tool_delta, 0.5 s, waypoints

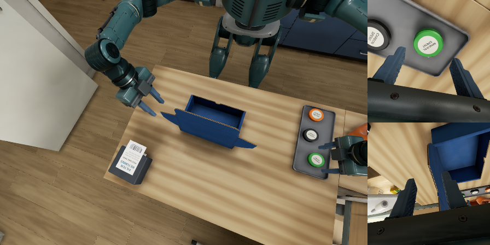R -144 499 224, 39 88 -26, 46 6 88, 40. L 420 657 69, -13 99 2, -11 0 -99, 70. Base. Camera 1583, -10 94 32, 99 11 0

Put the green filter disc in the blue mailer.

R500500501 L506499545500500501479 B500500501
